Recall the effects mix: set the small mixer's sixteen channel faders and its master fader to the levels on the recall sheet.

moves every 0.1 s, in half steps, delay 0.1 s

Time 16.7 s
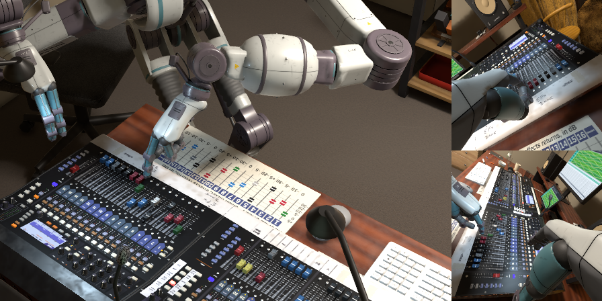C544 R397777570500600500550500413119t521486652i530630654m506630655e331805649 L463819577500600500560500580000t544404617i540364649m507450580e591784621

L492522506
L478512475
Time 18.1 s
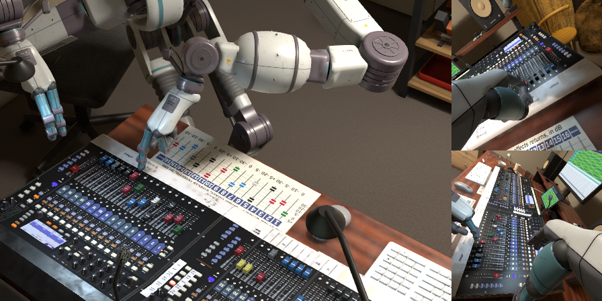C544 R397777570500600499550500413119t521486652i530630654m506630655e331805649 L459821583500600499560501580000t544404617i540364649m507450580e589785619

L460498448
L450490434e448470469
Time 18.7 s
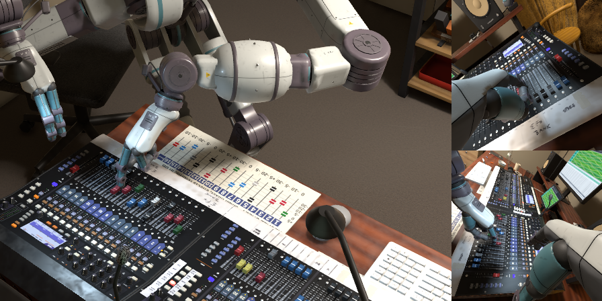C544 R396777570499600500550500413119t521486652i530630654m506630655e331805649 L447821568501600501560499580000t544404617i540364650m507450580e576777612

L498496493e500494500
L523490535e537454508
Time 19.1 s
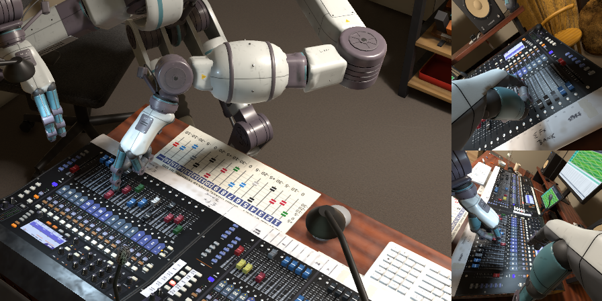C544 R396777570500600500550500413119t521486652i530630654m506630655e331805649 L446819568501600500560499580000t544404617i540364649m507450580e576772611

L543512599e551510526
L522524564e527518516
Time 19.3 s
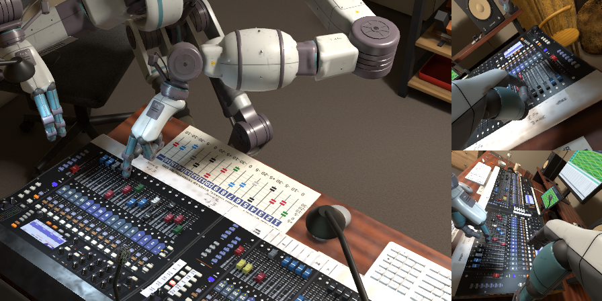C544 R397777571500600499550500413119t521486652i530630654m506630655e331805649 L453819581500600499560501580000t544404617i540364649m507450580e586771616

L500526521e503512503
L480514484e480506490
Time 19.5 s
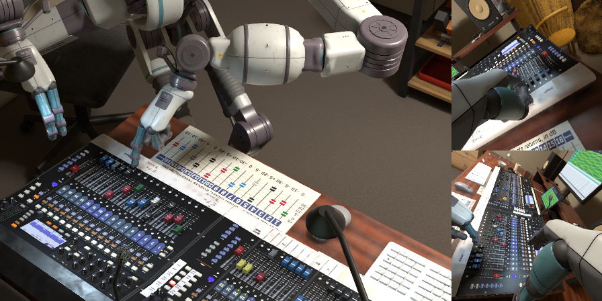C544 R397777571500600499550500413119t521486652i530630654m506630655e331805649 L455821586500600499560501580000t544404617i540364649m507450580e587771616

L469500462e469498483
L471494461e469494483
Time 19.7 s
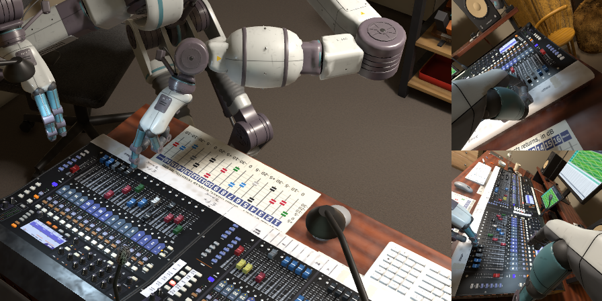C544 R397777570500600500550500413119t521486652i530630654m506630655e331805649 L453822585500600500560500580000t544404617i540364649m507450580e585772615

L477494469e477496487
L485496479e483500493
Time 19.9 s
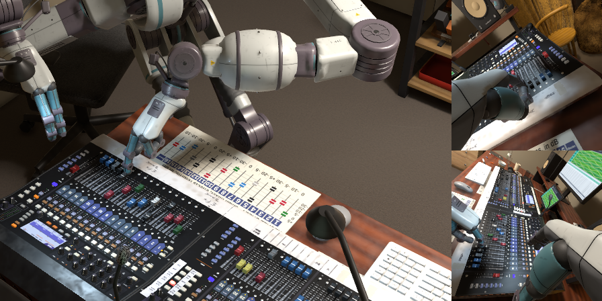C544 R396777570499600500550500413119t521486652i530630654m506630655e331805649 L450822581501600500560499580000t544404617i540364649m507450580e582772614

L493496494e494500498
L508488517e511496505
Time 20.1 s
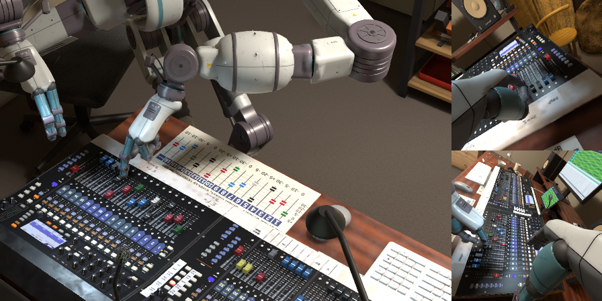C544 R396777570499600500550500413119t521486652i530630654m506630655e331805649 L448821578501600500560499580000t544404617i540364649m507450580e580771613

L520482539e526490509
L519490553e526494509
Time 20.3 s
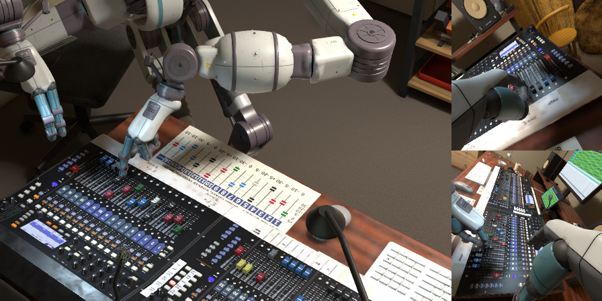C544 R396777570500600500550500413119t521486652i530630654m506630655e331805649 L449820579501600500560499580000t544404617i540364649m507450580e580771613

L510506555e515504506
L501508535e508506502
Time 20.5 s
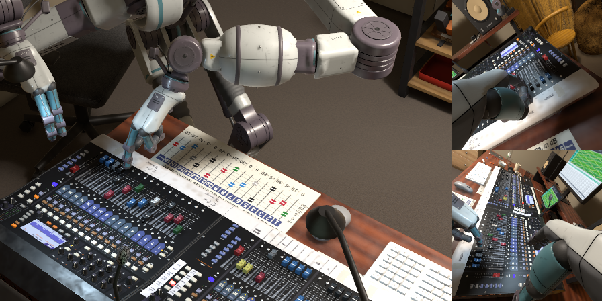C544 R397777570500600500550500413119t521486652i530630654m506630655e331805649 L451819585500600500560500580000t544404617i540364649m507450580e583770614

L499504512e502502501
Le500498500
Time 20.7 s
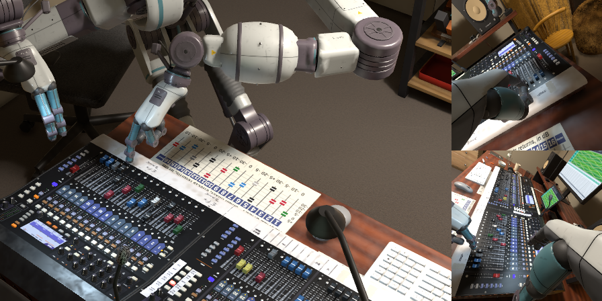C544 R397777570500600499550500413119t521486652i530630654m506630655e331805649 L451820589500600500560500580000t544404617i540364649m507450580e584771614

hold
L500502500
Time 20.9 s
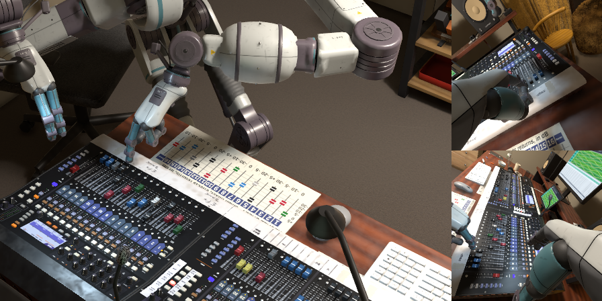C544 R396777570500600500550500413119t521486652i530630654m506630655e331805649 L451820589500600500560500580000t544404617i540364649m507450580e584771614

L498510501
L494516498
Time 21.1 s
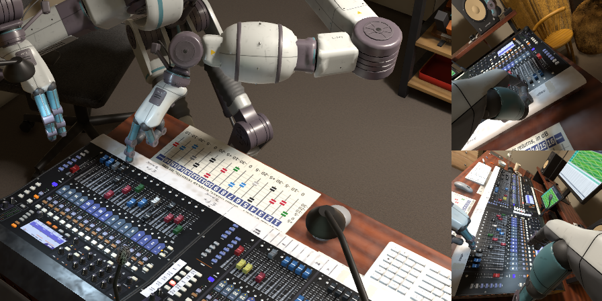C544 R397777570500600500550500413119t521486652i530630654m506630655e331805649 L451820589500600500560500580000t544404617i540364649m507450580e583771614

L481510478
L467498456
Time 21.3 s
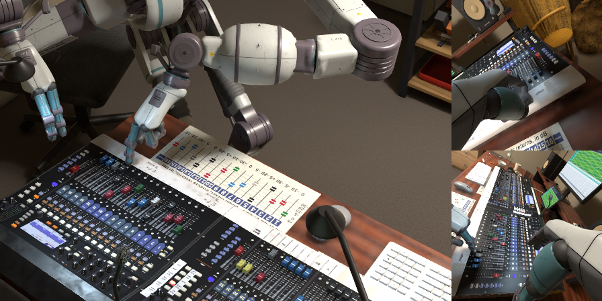C544 R396777570499600500550500413119t521486652i530630654m506630655e331805649 L451822589500600500560500580000t544404617i540364649m507450580e583772614

L456492442e456492480
L454492442e454490479
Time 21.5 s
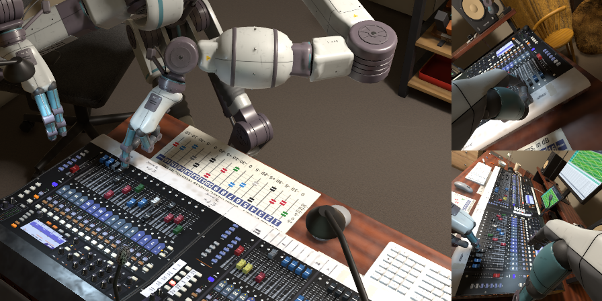C544 R397777570499600499550500413119t521486652i530630654m506630655e331805649 L446822583501600500560499580000t544404617i540364649m507450580e577772612

L464492451e465492484
L475494464e474496491
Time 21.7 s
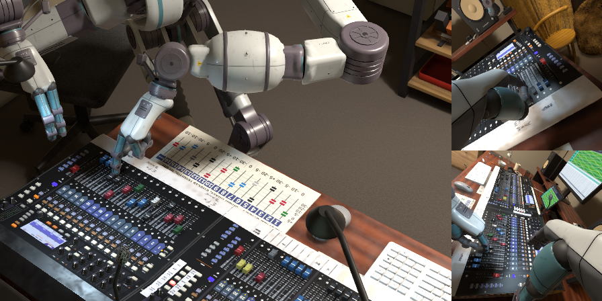C544 R396777570499600500550500413119t521486652i530630654m506630655e331805649 L442821579501600501560499580000t544404617i540364649m507450580e574771610

L485496479
L497496497
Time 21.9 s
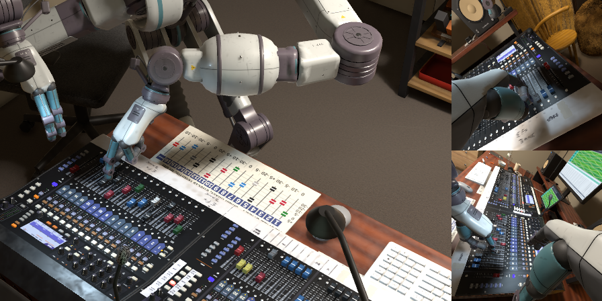C544 R396777570499600500550500413119t521486652i530630654m506630655e331805649 L439820574501600501560499580000t544404617i540364649m507450580e570770609

L520492532
L540486565
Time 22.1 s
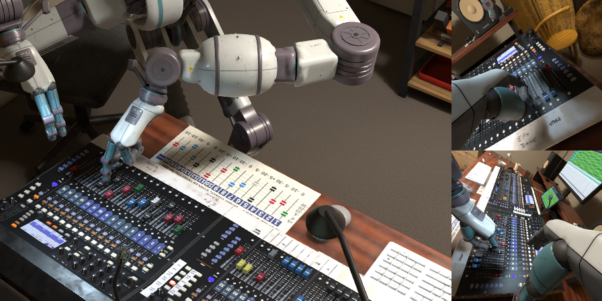C544 R396777570499600500550500413119t521486652i530630654m506630655e331805649 L439820574501600500560499580000t544404617i540364649m507450580e570770609

L545496587e553498519
L535510591e539504515
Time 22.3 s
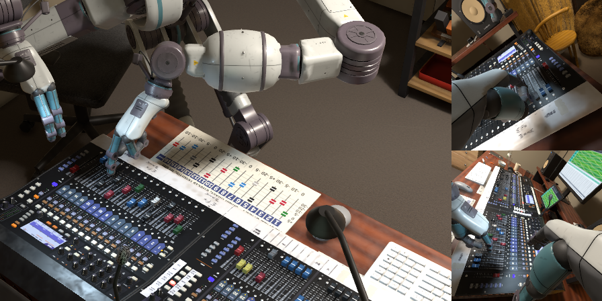C544 R396777570500600500550500413119t521486652i530630654m506630655e331805649 L444818582500600500560500580000t544404617i540364649m507450580e578770612

L517522559e516514509
L498524516e502512501
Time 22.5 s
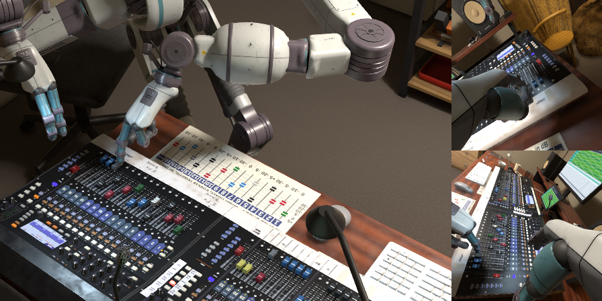C544 R397777570500600499550500413119t521486652i530630654m506630655e331805649 L447819590500600499560501580000t544404617i540364649m507450580e579771612

L473512472e474502489
L455498444e453494481
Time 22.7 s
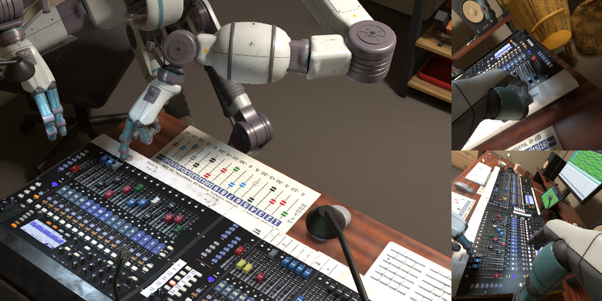C544 R397777570500600499550500413119t521486652i530630654m506630655e331805649 L447822592500600499560500580000t544404617i540364649m507450580e580772613

L452490439e453492481
L463492453e462494486
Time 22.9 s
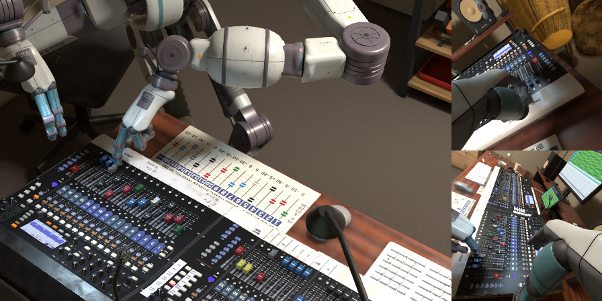C544 R397777570499600500550500413119t521486652i530630654m506630655e331805649 L443822587500600500560500580000t544404617i540364649m507450580e575772611

L479496471e479498492
L494496490
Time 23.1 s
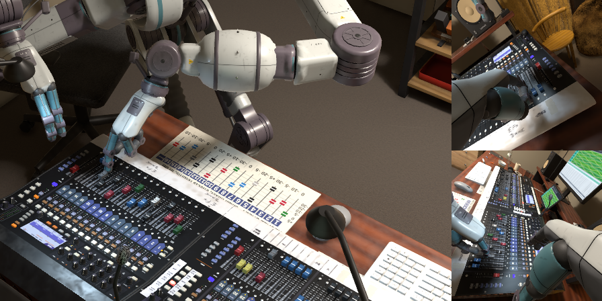C544 R396777570499600500550500413119t521486652i530630654m506630655e331805649 L438821581501600501560499580000t544404617i540364649m507450580e570771609

L516488525
L532484557
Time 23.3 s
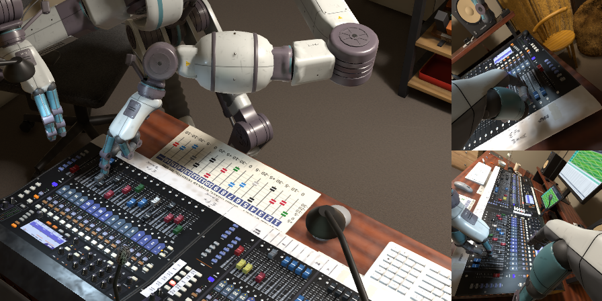C544 R396777570499600500550500413119t521486652i530630654m506630655e331805649 L438820580501600500560499580000t544404617i540364649m507450580e571770609

L532494573e536498512
L524510573e525504509
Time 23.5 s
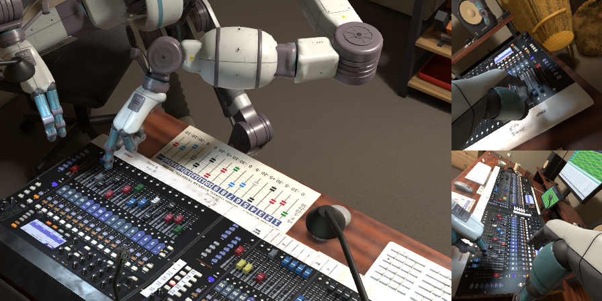C544 R396777570500600500550500413119t521486652i530630654m506630655e331805649 L441819585500600500560500580000t544404617i540364649m507450580e573770610

L510520548e509512505
L496522513e498510499
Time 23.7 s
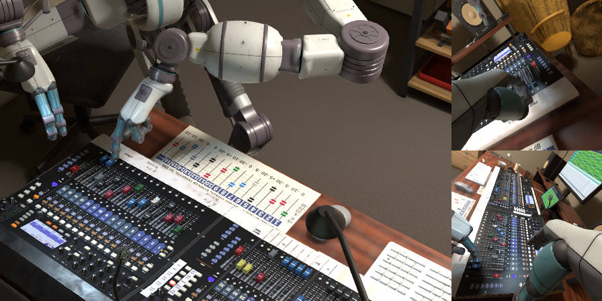C544 R397777570500600499550500413119t521486652i530630654m506630655e331805649 L443819593500600500560500580000t544404617i540364649m507450580e576771611

L479512480
L469502460
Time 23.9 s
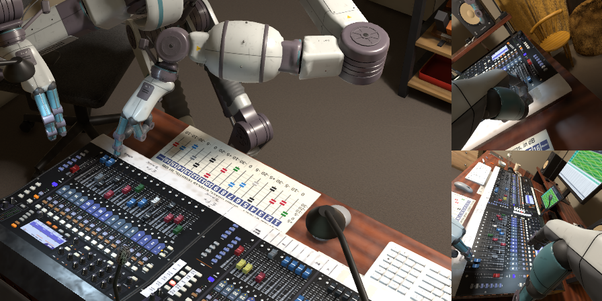C544 R397777570500600499550500413119t521486652i530630654m506630655e331805649 L443822595500600500560500580000t544404617i540364649m507450580e576772611

L474496466
L489496487
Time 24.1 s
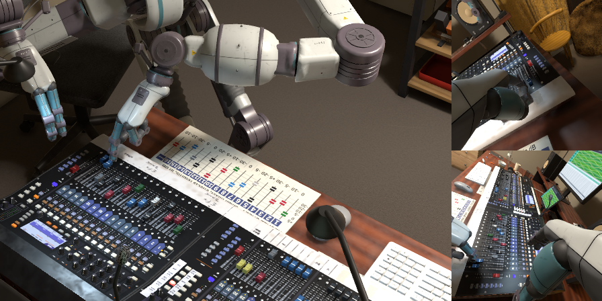C544 R397777570499600500550500413119t521486652i530630654m506630655e331805649 L440822591500600500560500580000t544404617i540364649m507450580e572772610

L506486510
L514478531
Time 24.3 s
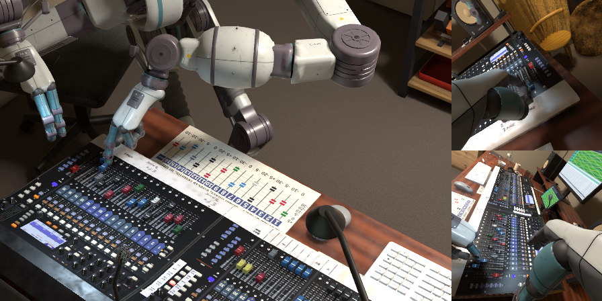C544 R396777570500600500550500413119t521486652i530630654m506630655e331805649 L438821590501600500560499580000t544404617i540364649m507450580e571771609

L509488542
L500506546e500502500
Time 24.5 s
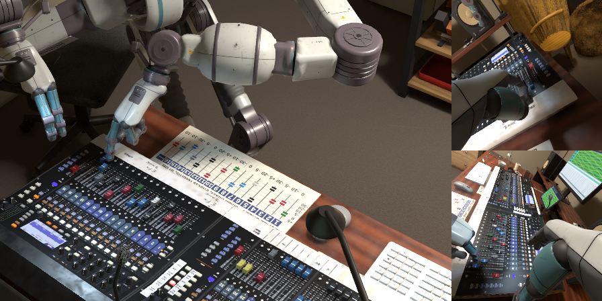C544 R397777570500600500550500413119t521486652i530630654m506630655e331805649 L440819592500600500560500580000t544404617i540364649m507450580e572771610

L494518529e494508498
L490520506e492508498
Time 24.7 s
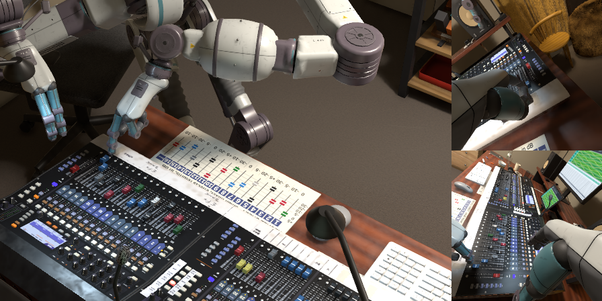C544 R397777570500600500550500413119t521486652i530630654m506630655e331805649 L440820598500600500560500580000t544404617i540364649m507450580e572772610

L478512475e481504493
L465500453e466498489
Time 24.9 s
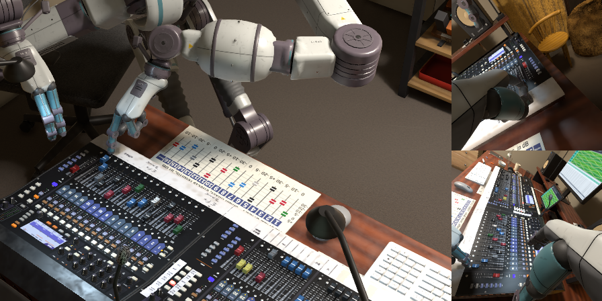C544 R396777570500600500550500413119t521486652i530630654m506630655e331805649 L439822598500600500560500580000t544404617i540364649m507450580e570772609

L462492450e464496488
L469494460e474494491
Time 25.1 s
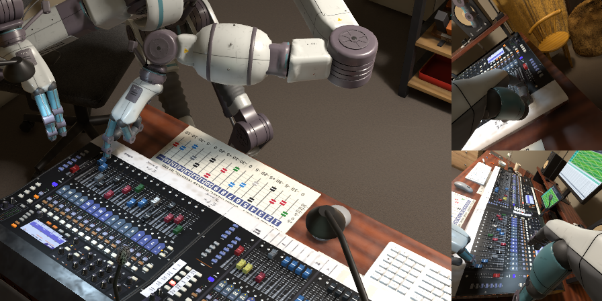C544 R397777570499600500550500413119t521486652i530630654m506630655e331805649 L435822592501600500560499580000t544404617i540364649m507450580e566772608

L482496476e483498495
L492496490e494498498
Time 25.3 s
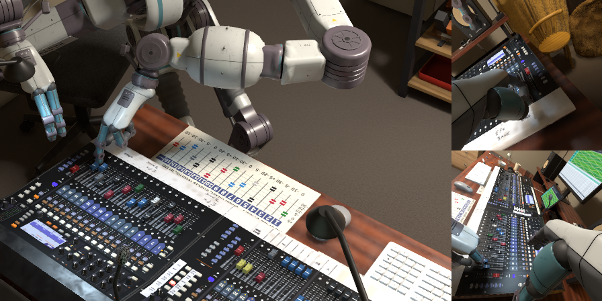C544 R396777570499600500550500413119t521486652i530630654m506630655e331805649 L432821588501600501560499580000t544404617i540364649m507450580e564771607

L501486504e500494500
L501476513e502488499
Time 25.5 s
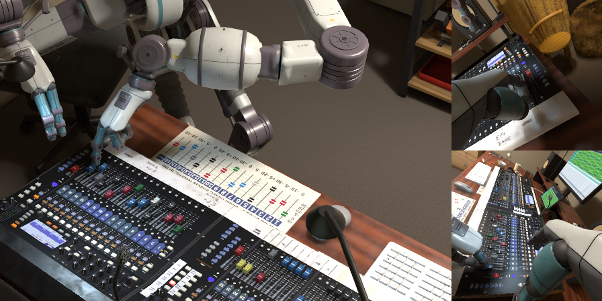C544 R396777570499600500550500413119t521486652i530630654m506630655e331805649 L431821588501600500560499580000t544404617i540364649m507450580e563771607

L474476491e477486492
L440486461e440492485
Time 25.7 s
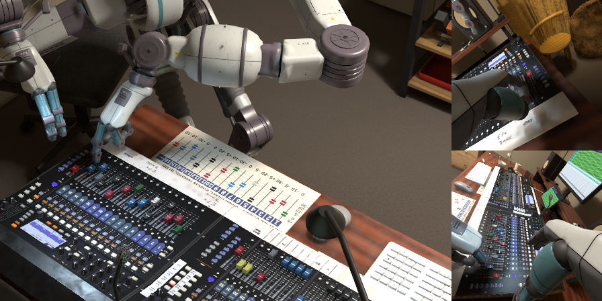C544 R397777570499600500550500413119t521486652i530630654m506630655e331805649 L431818589500600500560500580000t544404617i540364649m507450580e564770607

L422494445e424492483
L426498446e429494487
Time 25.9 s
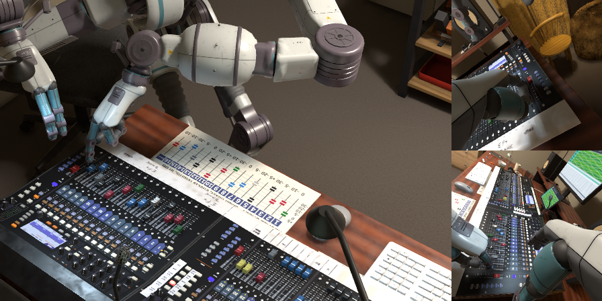C544 R397777570499600499550500413119t521486652i530630654m506630655e331805649 L426817585500600500560500580000t544404617i540364649m507450580e558769605

L453508466
L482516491
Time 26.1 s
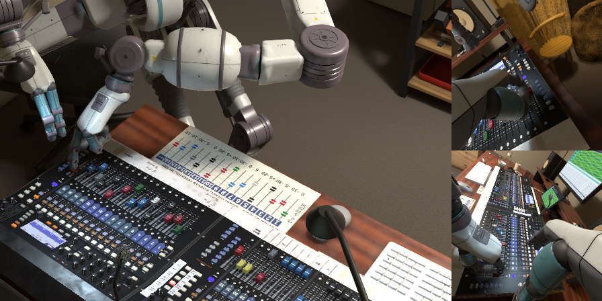C544 R396777570499600500550500413119t521486652i530630654m506630655e331805649 L417816579501600501560499580000t544404617i540364649m507450580e550768604

L508516515
L521510529
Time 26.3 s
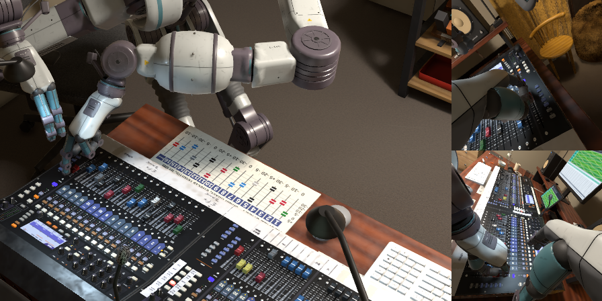C544 R396777570500600500550500413119t521486652i530630654m506630655e331805649 L415818578501600501560499580000t544404617i540364649m507450580e547769604

L523506529
L518504526
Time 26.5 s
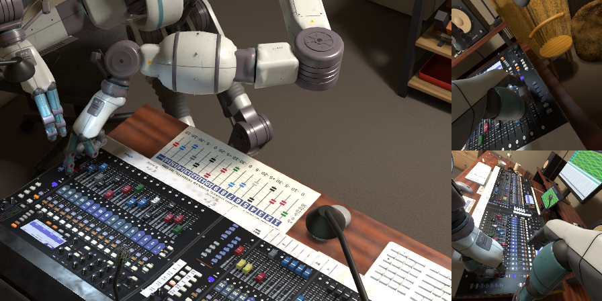C544 R397777570500600500550500413119t521486652i530630654m506630655e331805649 L417819581501600500560500580000t544404617i540363649m507450580e549770604

L512504518i500501501
L506500508
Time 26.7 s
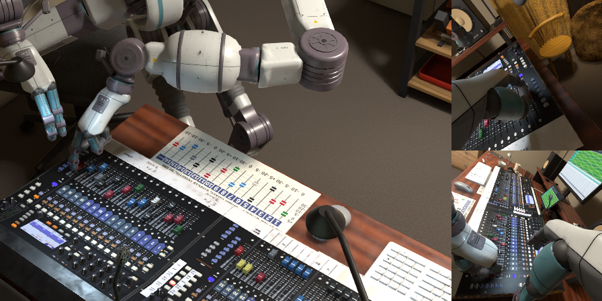C544 R397777570500600500550500413119t521486652i530630654m506630655e331805649 L419820584500600500560500580000t544404617i540363649m507450580e552771604

L497484495i500502501e501484498
L491470487i500501500
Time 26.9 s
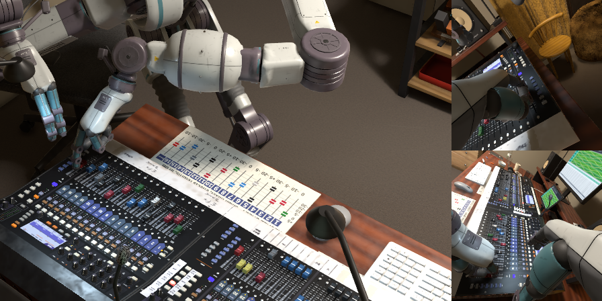C544 R396777570500600500550500413119t521486652i530630654m506630655e331805649 L420820585500600500560500580000t544404617i540363650m507450580e552771605

L492476492
L497490497
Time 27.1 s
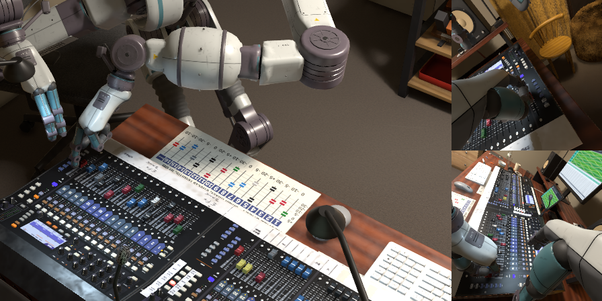C544 R396777570500600500550500413119t521486652i530630654m506630655e331805649 L419816583500600500560500580000t544404617i540364650m507450580e551768604

hold
hold
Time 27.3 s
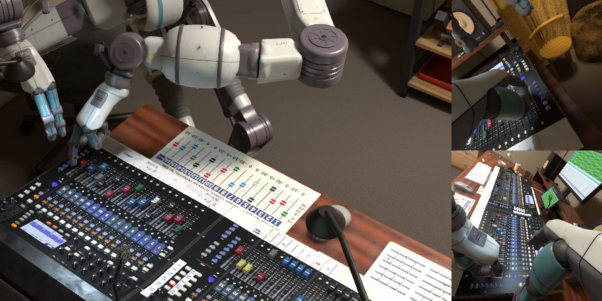C544 R396777570500600500550500413119t521486652i530630654m506630655e331805649 L419815583501600500560500580000t544404617i540364650m507450580e551768604

L499478504499494502500
L498452508499486502500e488444497
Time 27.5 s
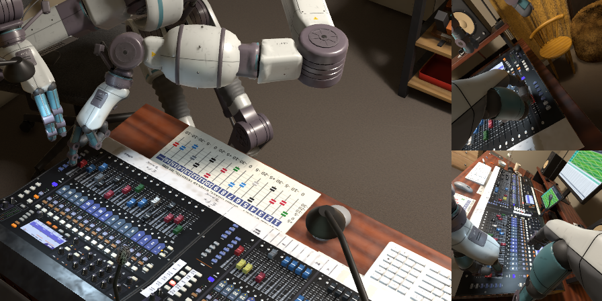C544 R397777570499600500550500413119t521486652i530630654m506630655e331805649 L419815583500600500560500580000t544404617i540364650m507450580e551768604

L498430514500476500500e482390497
L503422519501470498500e476358504
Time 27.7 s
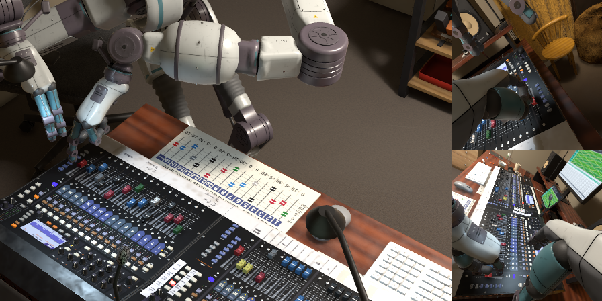C544 R397777570499600500550500413119t521486652i530630654m506630655e331805649 L418809584500600500554500584000t544404617i540364650m507450580e549756604

L508424523500466500500e478354513
L514428525500464500500e479352523
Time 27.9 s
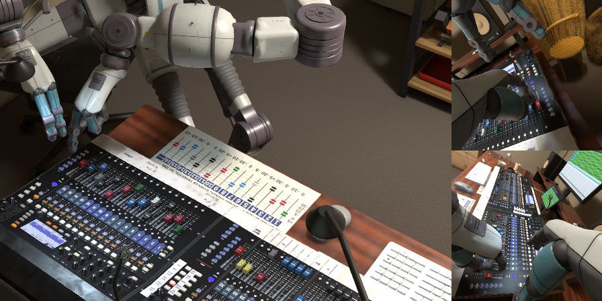C544 R396777570499600500550500413119t521486652i530630654m506630655e331805649 L419803586500600500547500588000t544404617i540364650m507450580e548749604

L529430524500464500500e488348536
L539428525500468500500e500356546
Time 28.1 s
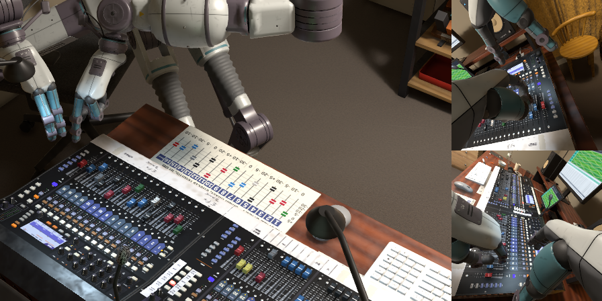C544 R396777570500600500550500413119t521486652i530630654m506630655e331805649 L420795588500600500535500594000t544404617i540364650m507450580e546733606

L546442523500478500500e517390544
L544458514e527422538
